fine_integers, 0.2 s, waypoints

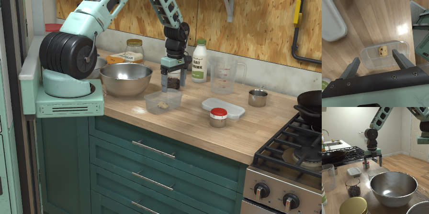R 607 268 99, 0 1 -100, -81 -58 0, 94. Camera 262 -1291 684, 17 90 -39, 98 -17 4
60655,26757,9860,-27896,14321,97,9410

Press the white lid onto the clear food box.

65850,26115,10033,-28216,13708,306,11000
